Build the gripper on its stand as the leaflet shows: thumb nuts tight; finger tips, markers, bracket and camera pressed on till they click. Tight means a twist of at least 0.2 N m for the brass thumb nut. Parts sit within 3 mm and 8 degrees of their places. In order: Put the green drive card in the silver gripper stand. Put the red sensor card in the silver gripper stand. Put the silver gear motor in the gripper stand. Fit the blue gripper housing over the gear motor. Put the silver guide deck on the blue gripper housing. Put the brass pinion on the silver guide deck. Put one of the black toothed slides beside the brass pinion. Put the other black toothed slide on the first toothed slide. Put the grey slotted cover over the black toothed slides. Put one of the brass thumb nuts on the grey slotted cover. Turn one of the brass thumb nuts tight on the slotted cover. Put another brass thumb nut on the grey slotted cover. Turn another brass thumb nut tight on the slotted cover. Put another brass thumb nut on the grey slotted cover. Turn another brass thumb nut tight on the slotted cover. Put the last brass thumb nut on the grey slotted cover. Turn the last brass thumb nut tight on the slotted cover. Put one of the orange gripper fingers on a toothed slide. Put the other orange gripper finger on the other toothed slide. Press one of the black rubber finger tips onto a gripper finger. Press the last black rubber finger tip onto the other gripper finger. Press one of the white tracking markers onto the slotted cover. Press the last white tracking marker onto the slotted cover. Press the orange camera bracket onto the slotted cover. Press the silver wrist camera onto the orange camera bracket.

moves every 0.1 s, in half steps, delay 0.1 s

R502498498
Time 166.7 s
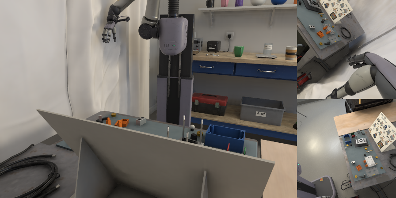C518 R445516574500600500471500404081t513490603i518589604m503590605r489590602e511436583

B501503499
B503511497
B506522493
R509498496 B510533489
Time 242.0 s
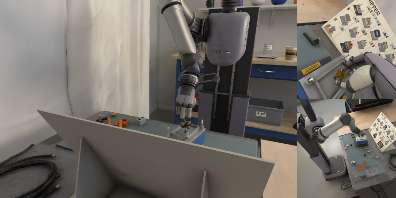C518 R531570402500600500465500406018t514523604i521554605m505554604r492536547e516466462

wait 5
R500500502
hold
hold
R502498500
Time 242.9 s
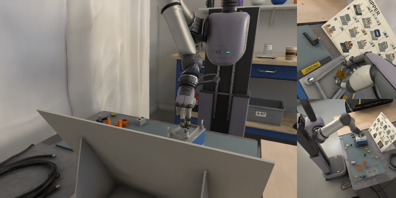C518 R530570402500600500465500406018t514523604i521554605m505554604r492536547e515466462

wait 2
R502504500500496500500t501514496i498491497m500496499
R500510502500494500500
R500514502500494500500
R502516502
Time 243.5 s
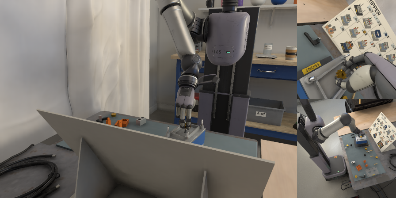C518 R530571402500600500466500406018t513524604i520554605m505555605r492536547e515467462

R502516500
R502516500
R502512500
hold
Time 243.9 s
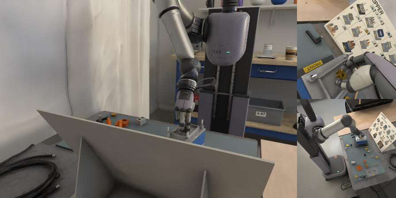C518 R530574402500600500468500405018t513524604i520554605m505555605r492536547e514469461

hold
hold
Rt501510497i498493498m500496499
Rt500503499i499498499m500499499
Rt500499500i500501500m500501500
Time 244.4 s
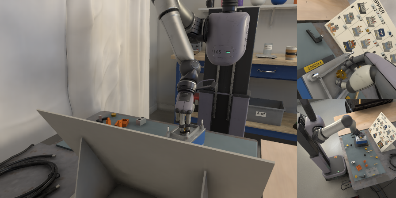C518 R530575402500600500468500405018t513524604i520554605m505555605r492536547e514470461

Rt500498500i500502500m500502500
Rt500497500i500503500m500503500
Rt500496500i500504500m500504500
Rt500494500i500508500m500507500r500499504
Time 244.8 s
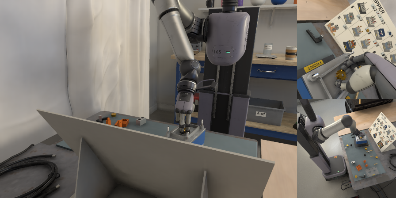C518 R530575402500600500468500405023t512521604i520556605m505557605r492536547e514470461

Ri500506500m500505500
Rt500497500r500500505
Rr500499505
R502496500
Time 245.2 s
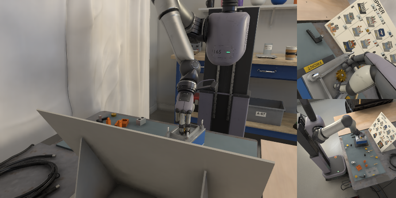C518 R530575402500600500468500405035t512516604i520563605m505563605r492535551e514470461

R502486500r500499503e497492505
R502476502
R502470502
R502470500
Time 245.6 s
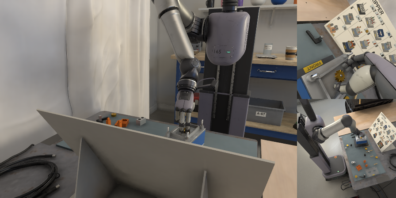C518 R530573402500600500468500405036t512515604i520563605m505563605r492534555e513469462

R502480500
hold
hold
hold
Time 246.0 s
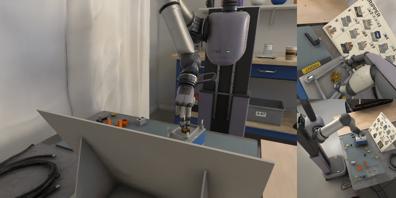C518 R530570403500600500468500405036t512515604i520563605m505563605r492534555e514466463

hold
R502498500t500497501i499504501m500496499
Rt500490501i497512501m499484489
Rt501481500i496520500m499477476
Rt500478499i495521498m500478463
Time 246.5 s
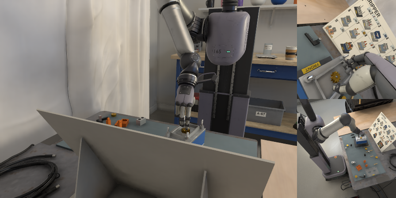C518 R530570403500600500468500405040t512510605i519571606m504553599r492534555e514466463

Rt501483498i495515497
Rt500490498
Rm501498494
Rm501500496
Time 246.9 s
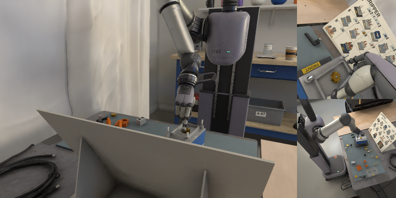C518 R530570402500600500468500405059t513490603i513587605m505536566r492534555e514466463

hold
Rm500501498
hold
R502496500t500509502i500495501
R502482498t500517502i500488501
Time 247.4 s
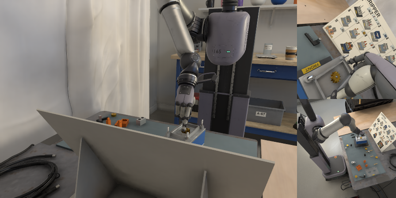C518 R530570402500600500468500405060t513490603i513587605m505537563r492534555e514466463

R505466497t500516501i500488500
R509454487t500511500
R517454475500502500500t500509499i500493499
R531482449500504500500t500512500i500488500
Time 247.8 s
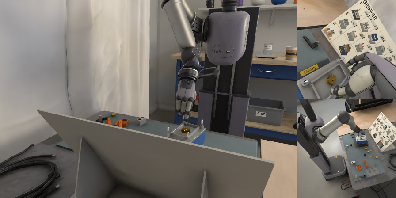C518 R531564401500600500467500405036t513506605i513573605m505537563r492534555e517462464

R543516427500506500500t500512500i500487500
R551548410500506500500t500510500i500488500e561562431
R554566405500506500500t500508500i500495500e560582428
R555572403500506500500t500503500i500495500e557598432
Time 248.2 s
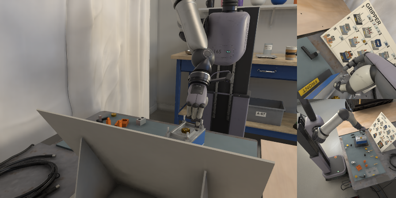C518 R538567388500600500464500407017t513519605i513560605m505537563r492534555e527464457

R556574405500506500500t500503500e553610439
R555572413t500502499i500496499m500500499e532620453
R546570426498504500500t500508498i500491498m500500498r500500498e523620466
R528560451t500502500i500498500m500500499r499500500e512598480
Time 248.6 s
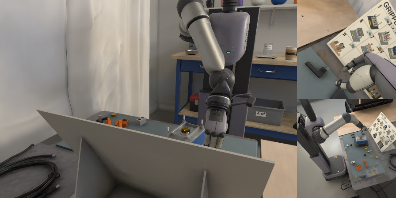C518 R547580372500600501461501408011t513523604i513556605m505537562r492534555e536482446

R513548474t500506499i500495499m500500499r500500499e504572491
R504530491t500497501i500504501m500500501r500500501e497546495
hold
hold
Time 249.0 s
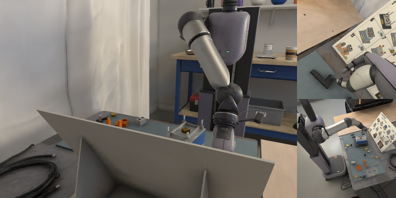C518 R550588367500600501460501408006t513526604i513553605m505537561r492534555e537497443

Ri499502500
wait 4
R500498502
hold
hold
hold
R502512502
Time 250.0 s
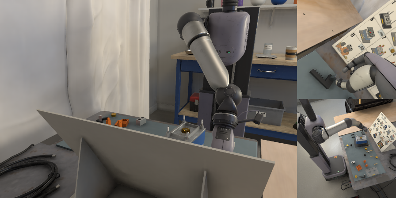C518 R549589367500600500460500408010t513523604i512556605m505537562r492534555e537498443

R504526503500502502500
R504534503
R502530502
R502520502
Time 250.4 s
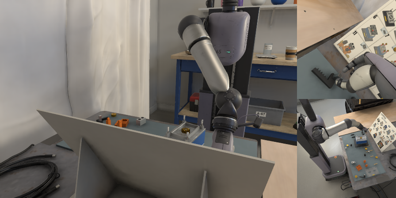C518 R550592367500600500460500409010t513523604i512556605m505537562r492534555e538501443

hold
hold
Rt500505500i500497500
Ri500496500
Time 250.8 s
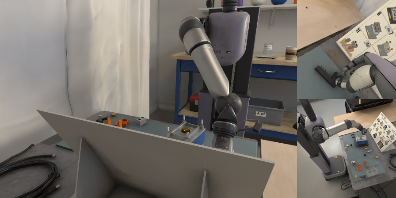C518 R550595367499600500460500409010t513523604i512556605m505537562r492534555e538503443

Rt500505500
Rt500505500i501496500
Rt500505500i501496500
hold
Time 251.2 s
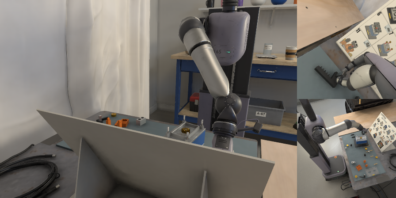C518 R550595367499600500460500409003t513528605i513552605m505537562r492534555e538503443

Rt500501500i500499500
Rt500504498i500496498m500500499r500500499
Rt500506498i500495498m500500497r500500497
Rt501507498i501494498
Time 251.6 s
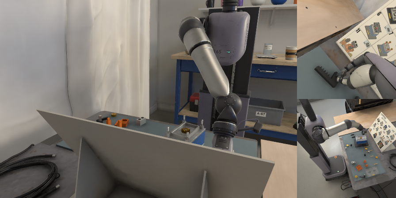C518 R550595367499600500460500409000t513530605i513550605m505537562r492534555e538503443

Ri501495499m500500497
Rm500500497r500500498
Rr500500498
Rt500505498m500500497
R500496500
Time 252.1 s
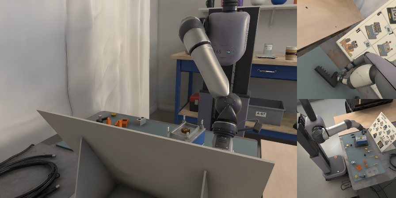C518 R550595367499600500460500409000t513531604i513550605m505537558r492534551e538503443

R500482500r500501499
R500460500
R502430502
R501406504500502500500
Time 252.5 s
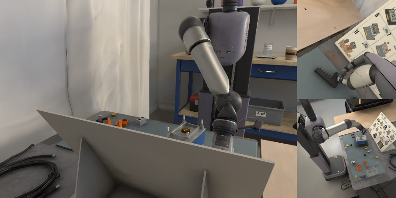C518 R550592367499600500459500409000t513531604i514550605m505537556r492535550e538501443

R499390514500512500500
R492388527500530498500
R486406550500558498500
R477432571500586500500
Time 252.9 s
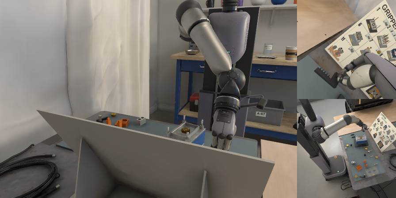C518 R549575369500600500453500412000t513531604i514550605m505537556r492535550e535486445

R474458587500604500500
R471474592502612500500
R471484594502614500500
R468486596502614500500
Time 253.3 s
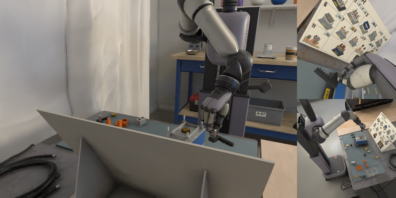C518 R545566382501600499413500450000t513531604i514550605m505537556r492535550e537476448

R468486596502616502500e499492504
R468488596502614502500e491494504
R472494588502608500500
R476500579502594500500
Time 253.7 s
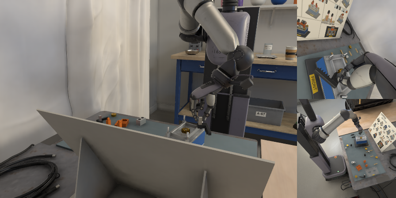C518 R539563398500600499401500517000t513531604i514550605m505537556r492535550e536474449

R483514554502566500500
R492524531502536500500
R498520512
R501510504
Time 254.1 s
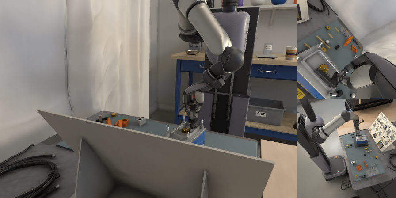C518 R535565409500600499418500557000t513531604i514550605m505537556r492535550e532475449

hold
R502500502
hold
R502500502500502502500t502505499
R502502500497504505500
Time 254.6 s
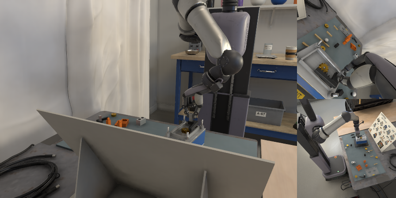C518 R535566409500600500419500559000t513531604i514550605m505537556r492535550e532476449

R500506500494508511500
R500512500
R500516502497504505500
R502516502
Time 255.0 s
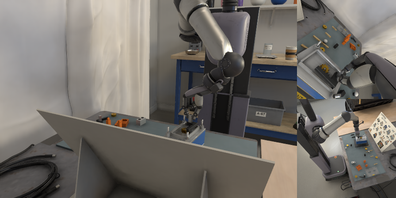C518 R535568409496600498421498561000t514531605i514550605m505537556r492535550e534477448

R502514500
R502510500
hold
hold
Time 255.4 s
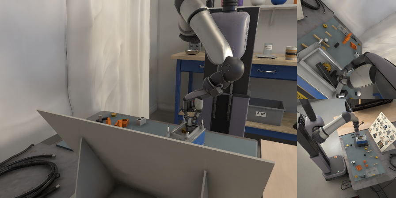C518 R535570409495600497422498562000t514531605i514550605m505537556r492535550e534479448

hold
R500492502
R500484502
R500478500
R502478500t499506498i500494498
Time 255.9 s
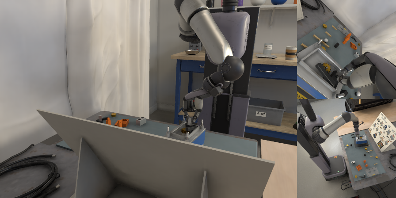C518 R535569409495600497422498562000t514531605i514550605m505537556r492535550e534478448

R502484500
hold
hold
hold
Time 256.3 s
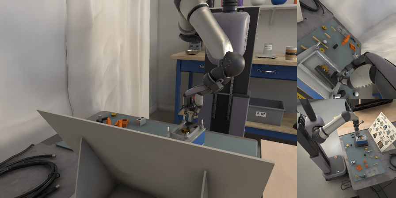C518 R535567409495600497422498562000t513531604i513550605m505537556r492535550e534476449

R500502502506496491500
R498506502509494484500
R498512502509494484500
R498516502506496489500
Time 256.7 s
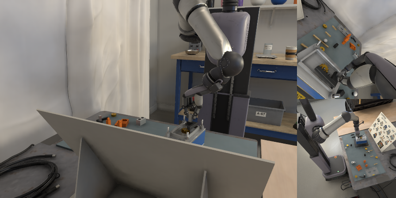C518 R535567409499600500420499560000t512531604i513550605m505537556r492535550e532477449

R500518500
R502516500
R502510500
hold
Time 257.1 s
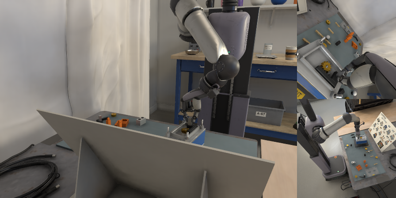C518 R535570409504600503419502559000t512531604i513550605m505537556r492535550e530480448

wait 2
Rt501503499i501497499
Rt500501500i500501500
Rt500499500i500502500
Rt500497500i500503500
Rt500496500i500504500
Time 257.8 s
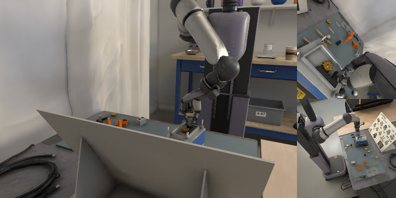C518 R535571409504600503419502559002t513530605i513551605m505537556r492535550e530480448

hold
Rt500496500i499501500m500500502r500499502
Ri499500500r500499504
R502492500i499500500r500499504
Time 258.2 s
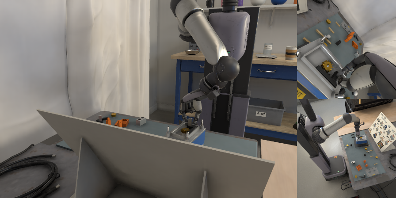C518 R535571410504600503419502559007t512525605i513554605m505537556r492534551e530480448

R502480502m500500502r500500503
R502472502r500500502
R500468502m500500502
R500474500m500500502
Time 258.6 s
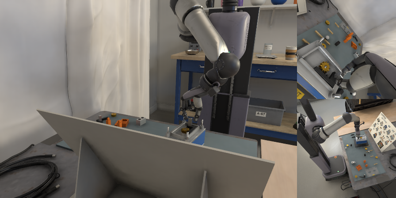C518 R535568410504600503419502559009t512524605i513554605m506537558r492534555e530478449

hold
R502494500m500500502
hold
Rm500500502
hold
R500492502t500499500i500501500
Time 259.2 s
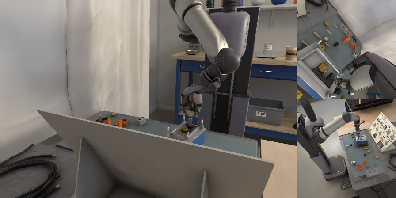C518 R535566410504600503419502559009t512524605i513554605m506536561r492534555e530476450

R495480505
R480478516500502500500
R456490534500504502500i500501500e473472523
R430506551500506502500e457474530
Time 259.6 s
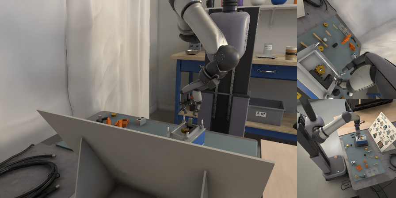C518 R534563410504600503419502559010t512524605i513555605m506536562r492534555e529475451

R413518566500506502500e446478536
R402526572500508502500e439482541
R399530575500508502500
R399530575500508502500
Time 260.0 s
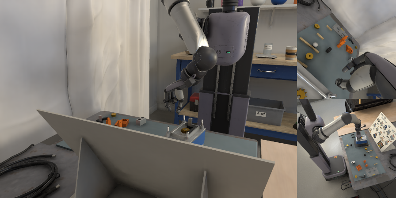C518 R520566420503600502422501562010t512523605i513556605m506536562r492534555e520471457

R401528576500508502500
R401528576500508502500
R399528575500508502500
R399530573500508502500
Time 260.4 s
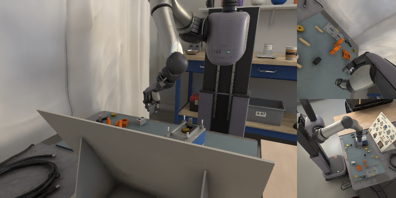C518 R501571434502600501425501566010t512523605i513556605m506536562r492534555e509470464

R401530574500508502500
R401530576500508502500
R401528576500508502500
R399528575500508502500e461516543
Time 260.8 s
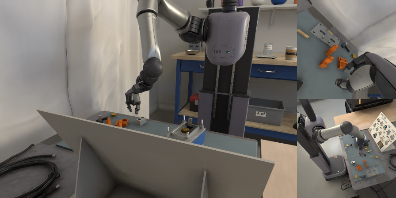C518 R483577447502600501428501570010t512523605i513556605m506536562r492534555e500472473

R399530573500508502500
R401530574500506502500
R399530573500506502500
R404526572499506504500
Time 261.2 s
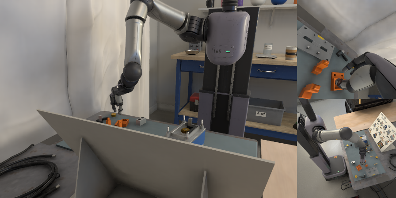C518 R465582460502600500432501573010t512523605i513556605m506536562r492534555e493475481

R411526567499508504500
R425520556
R445514542500504502500
R466508528
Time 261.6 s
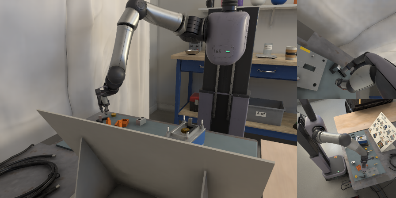C518 R449587471500600500435500576010t512523605i513556605m506536562r492534555e488480488

R483504513
hold
hold
hold
